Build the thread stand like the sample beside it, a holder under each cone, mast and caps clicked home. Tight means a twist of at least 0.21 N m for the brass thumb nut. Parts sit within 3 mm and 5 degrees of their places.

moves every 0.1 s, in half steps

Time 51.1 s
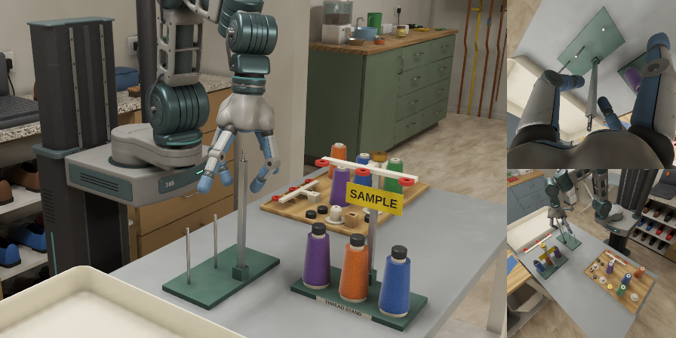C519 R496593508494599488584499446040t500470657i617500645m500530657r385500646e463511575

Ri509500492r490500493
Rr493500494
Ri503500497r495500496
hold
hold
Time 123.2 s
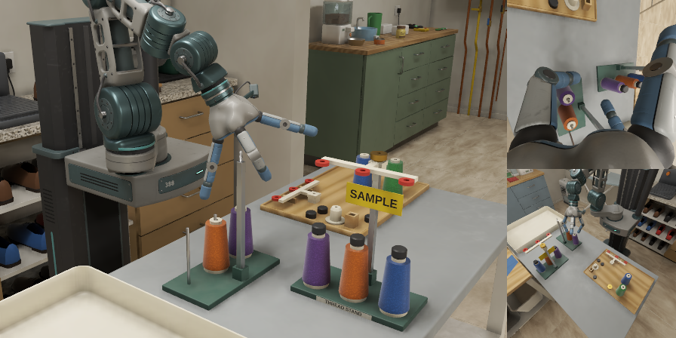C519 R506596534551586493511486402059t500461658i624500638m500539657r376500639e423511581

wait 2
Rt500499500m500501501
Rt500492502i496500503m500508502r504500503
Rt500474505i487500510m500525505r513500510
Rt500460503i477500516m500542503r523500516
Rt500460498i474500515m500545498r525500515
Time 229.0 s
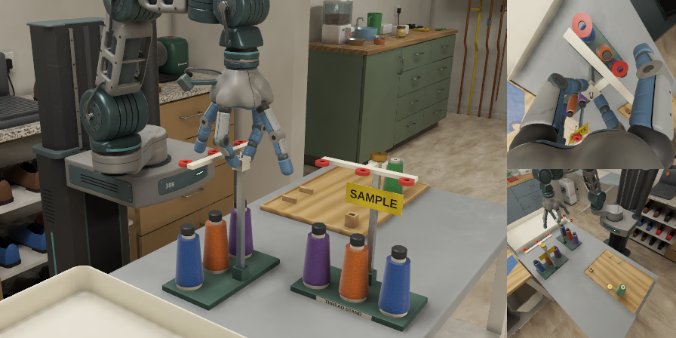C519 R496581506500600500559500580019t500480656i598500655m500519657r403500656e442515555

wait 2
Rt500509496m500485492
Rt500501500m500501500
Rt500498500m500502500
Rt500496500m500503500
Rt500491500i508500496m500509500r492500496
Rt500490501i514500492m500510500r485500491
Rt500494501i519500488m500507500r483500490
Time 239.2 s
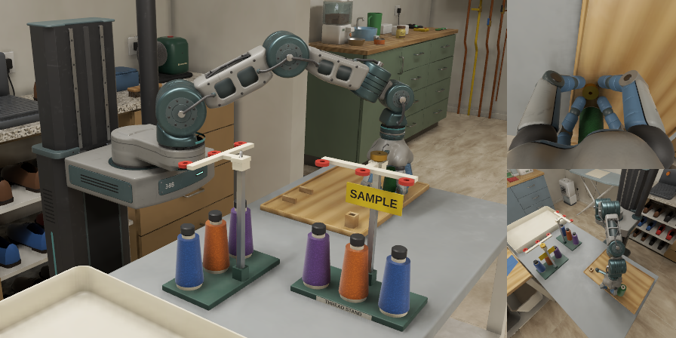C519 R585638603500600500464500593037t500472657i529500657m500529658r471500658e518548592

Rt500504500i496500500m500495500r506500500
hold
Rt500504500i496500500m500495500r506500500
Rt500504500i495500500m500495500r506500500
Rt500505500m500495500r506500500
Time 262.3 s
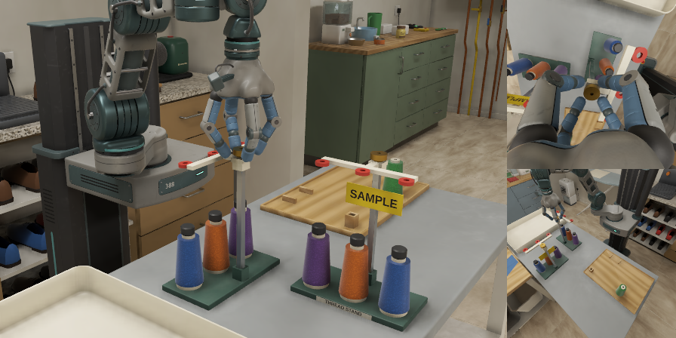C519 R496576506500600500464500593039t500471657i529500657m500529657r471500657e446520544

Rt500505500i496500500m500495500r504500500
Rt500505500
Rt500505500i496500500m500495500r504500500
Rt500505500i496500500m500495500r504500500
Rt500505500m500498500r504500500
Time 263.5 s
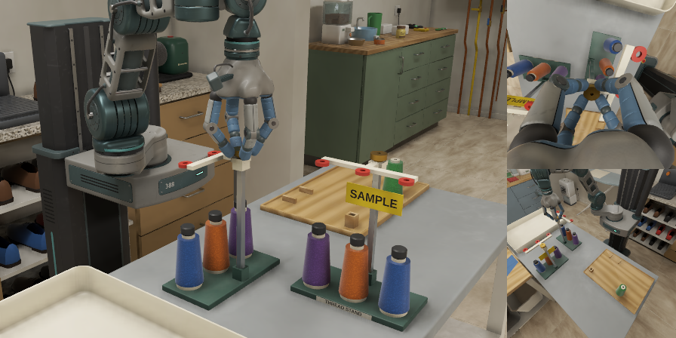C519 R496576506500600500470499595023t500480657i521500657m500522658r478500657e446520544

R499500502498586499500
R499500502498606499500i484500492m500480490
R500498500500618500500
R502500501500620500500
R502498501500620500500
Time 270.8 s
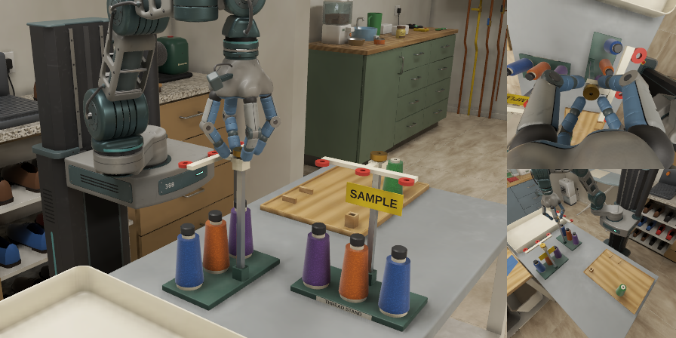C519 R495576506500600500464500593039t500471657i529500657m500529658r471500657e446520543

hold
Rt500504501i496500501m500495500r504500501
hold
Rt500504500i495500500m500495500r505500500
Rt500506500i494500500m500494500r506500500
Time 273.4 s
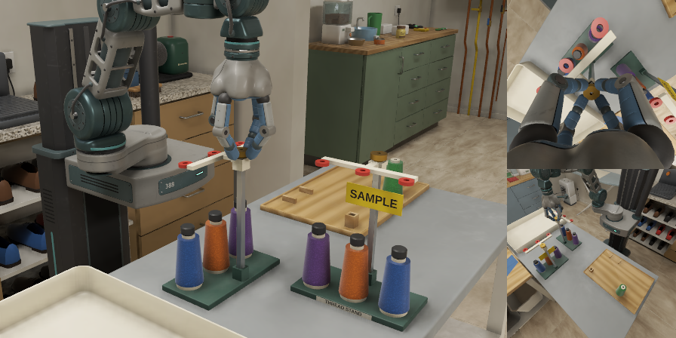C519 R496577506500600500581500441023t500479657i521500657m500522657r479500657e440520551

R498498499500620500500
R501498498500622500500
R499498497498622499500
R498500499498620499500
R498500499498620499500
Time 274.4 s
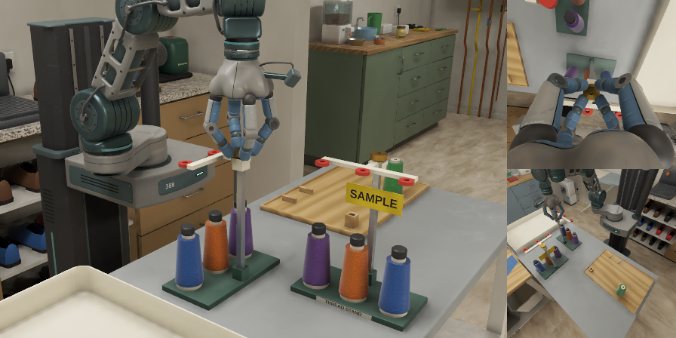C519 R496577506501600500402501482024t500479657i521500657m500522657r478500657e449521553

R498500499499620502500
R500500500499612502500
R500500500499594502500
R500500500499568502500e510496502
R500498500499534502500
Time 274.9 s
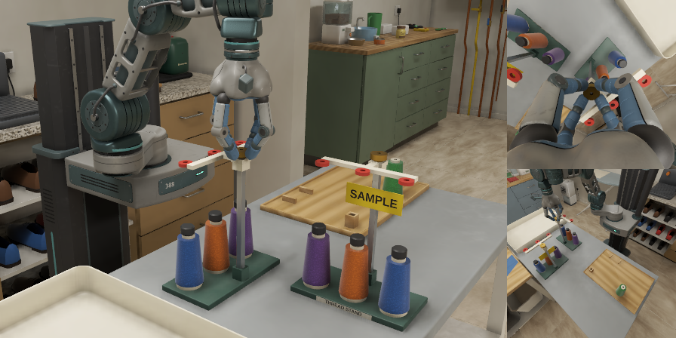C519 R496577506500600500426500568024t500479657i521500657m500522657r478500657e455520552

R500498500500510500500
R500500500
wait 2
Rt500507497i489500495m500489495r512500495
Rt500501499i498500499m500498499r502500499
Rt500498500i502500500m500502500r498500500
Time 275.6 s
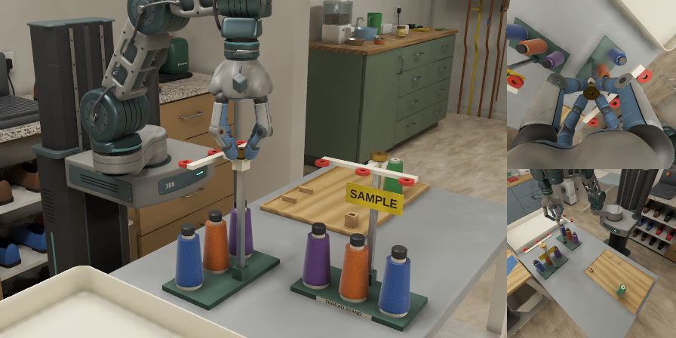C519 R496577506500600500429500571026t500478657i522500657m500523658r477500658e455520552

Rt500496500i504500500m500504500r496500500
Rt500494500i506500500m500506500r494500500
Rt500494501i506500500r494500500
Ri504500500m500503500r497500500
Rt500499500
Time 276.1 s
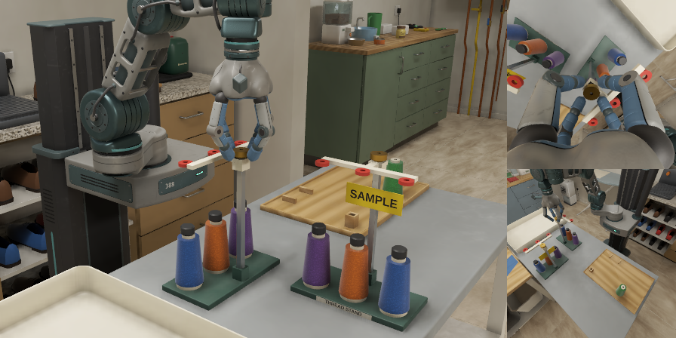C519 R496577506500600500429500571039t500471658i529500658m500529658r471500658e455520552

R500500500500490500500
R500500500500464500500
R500498500500434500500
R500498500500408500500
R500498500500392500500
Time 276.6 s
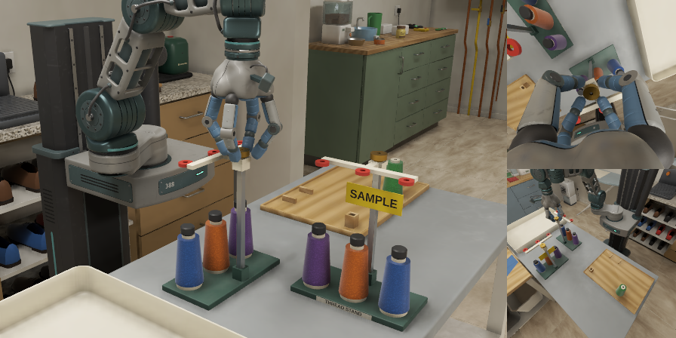C519 R496577506500600500406500534038t500472657i529500657m500529658r471500658e452520553

R500498500500386500500
R500498500501386498500
R500498500501386498500
R498498499501388498500
R500498500501388498500
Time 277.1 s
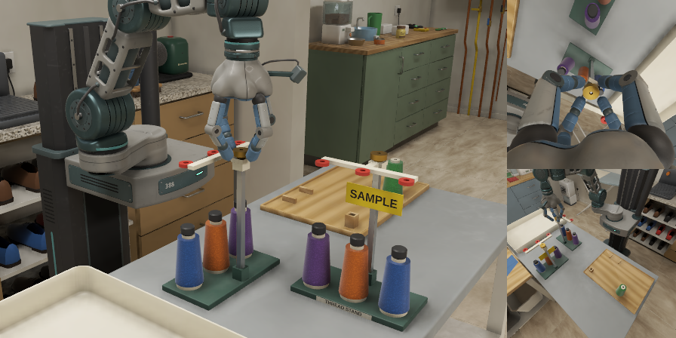C519 R496577506500600500431500428038t500472657i529500657m500529658r471500658e445520553

R500498500500386500500
R500498500500386500500
R503496499500386500500
R499496497501386498500e485504488
R501496498501386498500
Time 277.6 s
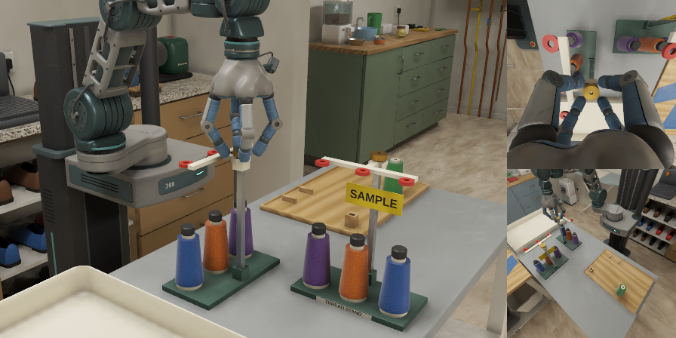C519 R496577506500600500519500402038t500472657i529500657m500529658r471500658e441519553

R499498497500388500500
R500502500500388500500
R500504500500386500500
R499502502500386500500
R500502500502386501500
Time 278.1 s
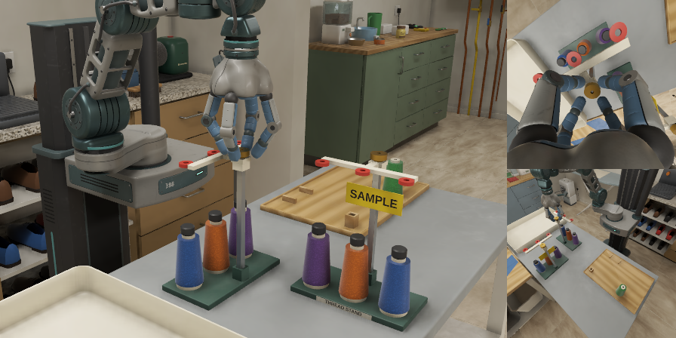C519 R495576506500600500597500477038t500472657i529500657m500529658r471500658e440521549

R502502501502386501500
R502502501500386500500
R499500502500388500500
R497500501500388500500
R502500501500386500500
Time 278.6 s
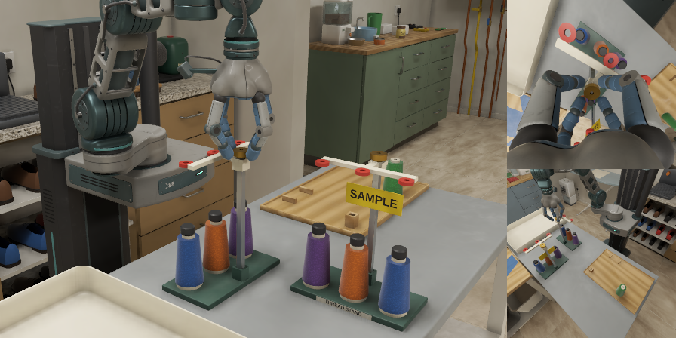C519 R496576506500600500576500565038t500472657i529500657m500529658r471500658e442520546

R500500500500386500500
R500500500500394500500
R500500500499410502500
R500500500499436502500
R500500500502468501500
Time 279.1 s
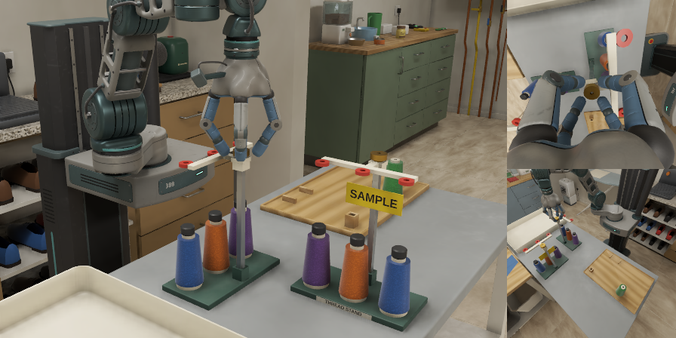C519 R496576506500600500499500600038t500472657i529500657m500529658r471500658e446520543

hold
R500500500500500500500
hold
hold
Rt500504500i495500500m500495500r506500500
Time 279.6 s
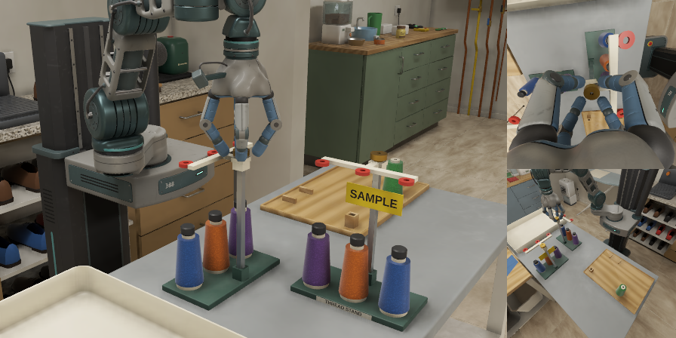C519 R496576506500600500495500600038t500472657i529500657m500529658r471500658e446520543

hold
Rt500504500i495500500m500495500r506500500
Rt500504500i495500500m500495500r506500500
Rt500504500i495500500m500495500r501500500
Rt500504500i495500500m500499500
Rt500501500i497500499m500496499r505500498
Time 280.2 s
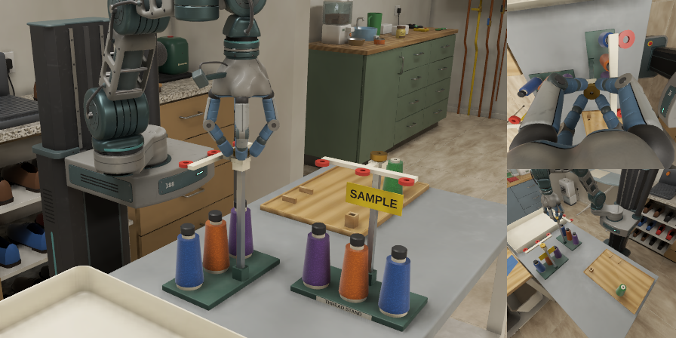C519 R496576506500600500495500600026t500478658i522500658m500524659r476500658e446520543

Rt500505498i491500496m500489495r513500495
Rt500508496i487500493m500484492r517500492
Rm500485493r516500493
R500500500500510500500i487500493
R500500500500534500500
R500500500500562500500i486500493m500485493
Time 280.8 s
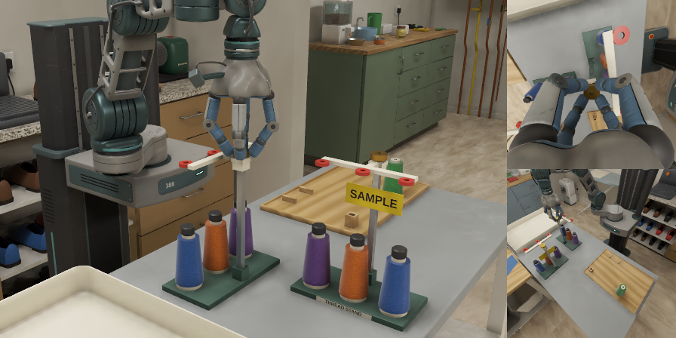C519 R496576506500600500511500599024t500479657i521500657m500522658r478500658e446520544

R500500500500588500500t500508496i485500493m500484492r517500492
R500500500500602500500t500509495i483500492m500482491r518500491
R500500500500608500500t500510495i482500491m500481490r520500490
R500500500500610500500
R500500500500610500500
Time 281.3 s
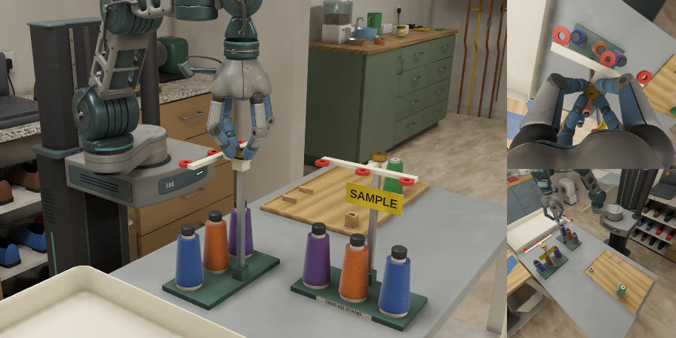C519 R496577506500600500587500548023t500479656i521500657m500522657r479500658e442520546

R500500500500608500500
R500500500500608500500
R501500498500608500500
R501500498500608500500
R500500500499608502500
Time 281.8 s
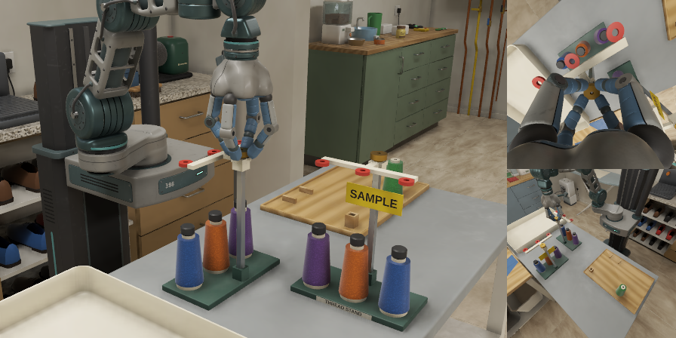C519 R496577506500600500588500453023t500479656i521500657m500522657r479500658e440519549

R501500498499608502500
R501500498500608500500
R501500498498608499500
R501500498500602500500e504508506
R501500498500586500500
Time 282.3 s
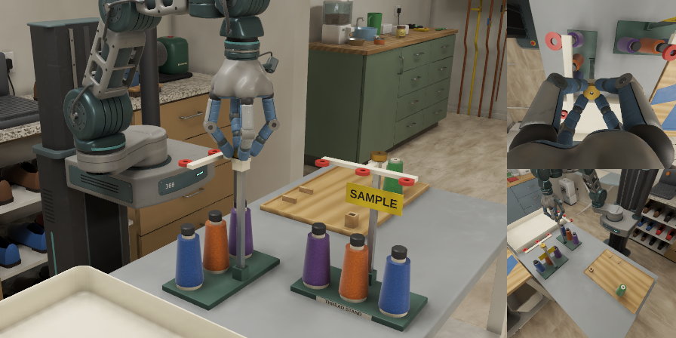C519 R496577506500600500513500401024t500479656i521500657m500522657r479500658e441520552

R501500498500562500500
R501500498500532500500
hold
hold
R500500500498502499500t500509496i484500492m500484493r517500492
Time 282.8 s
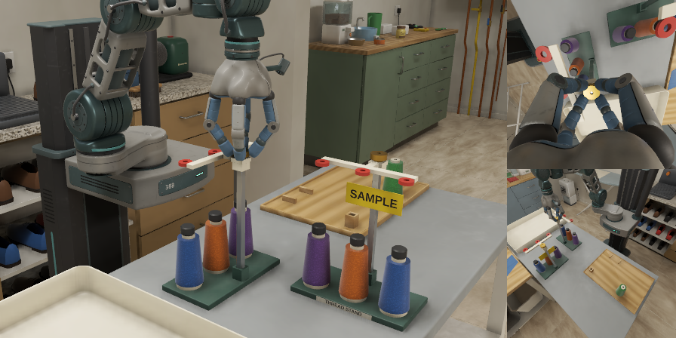C519 R496577506500600500492500400024t500479657i521500657m500522657r479500658e442520552

Rt500504498i493500497m500493497r507500497
R499500497500502500500t500499500i501500500m500501500r499500500
Rt500497500i503500500m500503500r497500500
R500500500t500496500i504500500m500505500r495500500
Rt500493500i507500500m500508500r491500500
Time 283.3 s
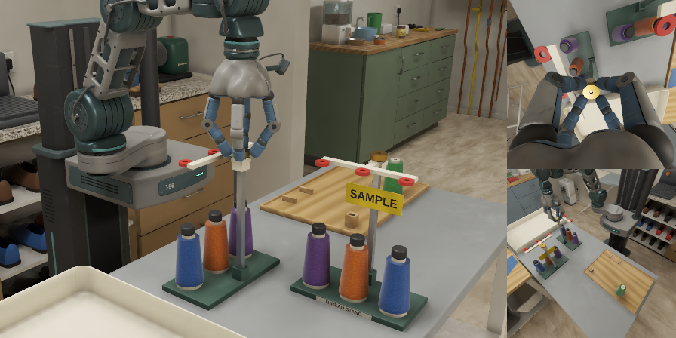C519 R496576506500600500491500400032t500474657i525500658m500526658r475500658e441520553

Rt500493500m500506500r493500500
Rt500496501i504500500
R500500500r499500500
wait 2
R500478500
R501456503500498500500e501482503
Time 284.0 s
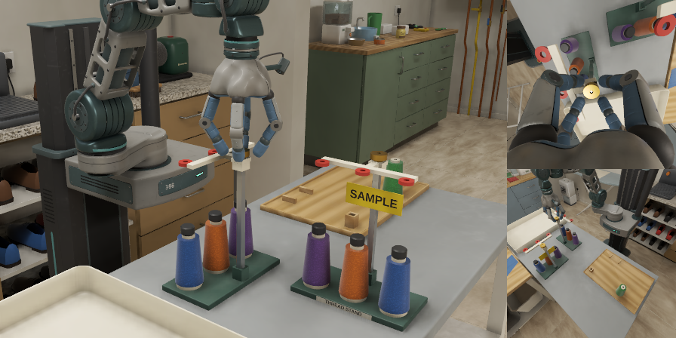C519 R495575506500600500491500400042t500469658i530500658m500530658r469500658e442519553

R508444520497490497500e495480513
R515448540494482493500t500495500i505500500m500505500r495500500
R520466556491474488500t500486500i514500500m500514500r486500500
R523484564490470488500
R525494567490468488500
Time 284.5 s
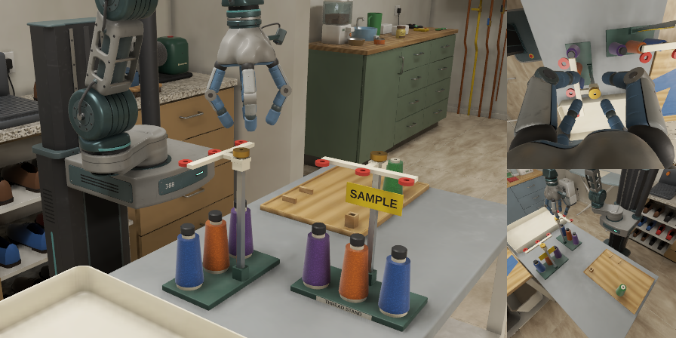C519 R499565515506600495506495400059t500460658i538500658m500538658r461500658e436514560

R526494567489468490500
R526494569487468489500
R526494569484468490500
R523494566484470490500
R525494565484470490500
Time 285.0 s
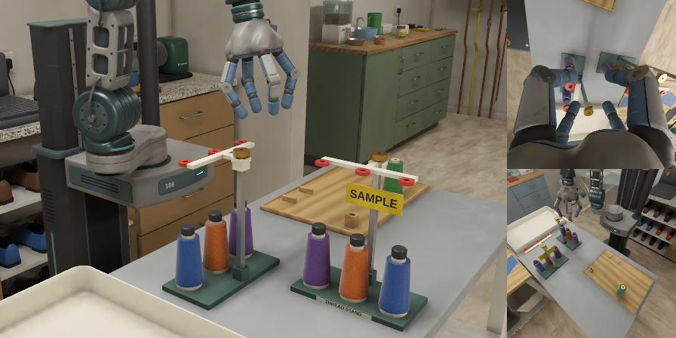C519 R507563534520597486536480409070t500455658i544500658m500544658r455500658e428511569

R525494567484470492500
R524494568484470492500
R525496565484470492500
R522496557485472494500
R517496547487480495500
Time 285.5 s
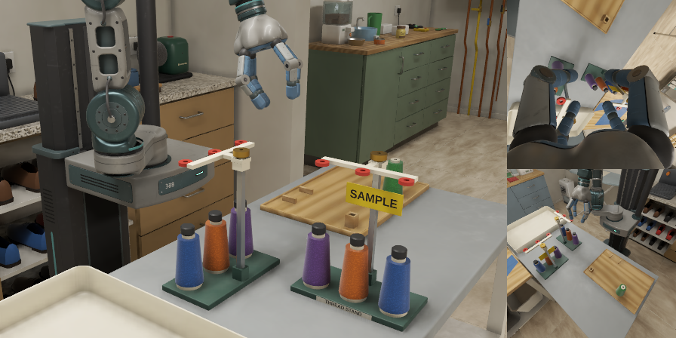C519 R513562549531593479555465424070t500455658i544500658m500544658r455500658e424511570

R513498535491486497500
R507500522494490498500
R503500510
hold
hold
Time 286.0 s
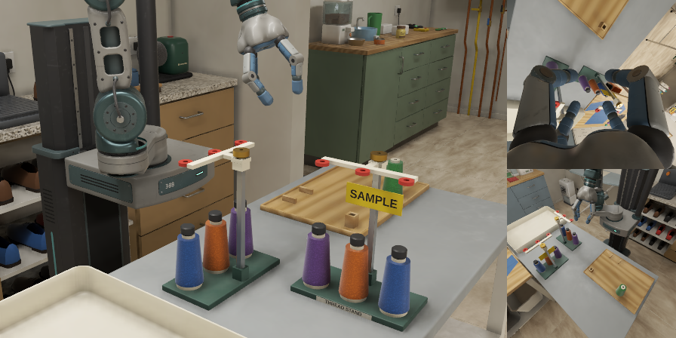C519 R515562556536591477561459433070t500455658i544500658m500544658r455500658e424511570

hold
hold
hold
hold
hold
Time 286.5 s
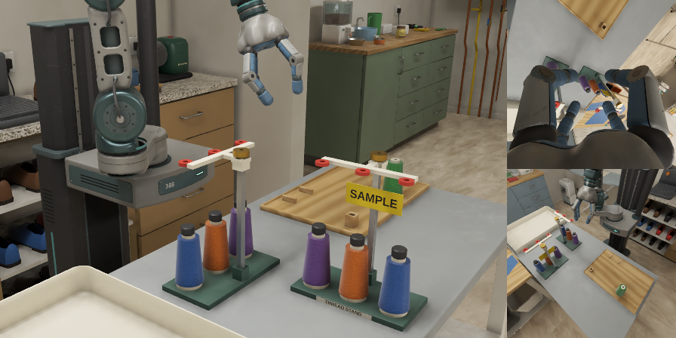C519 R515562556536591477561459432070t500455658i544500658m500544658r455500658e424511570

hold
hold
hold
hold
hold
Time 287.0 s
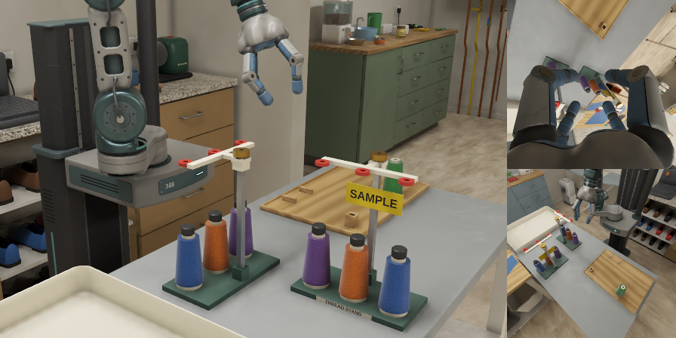C519 R515562556536591477561459432070t500455658i544500658m500544658r455500658e424511570

done
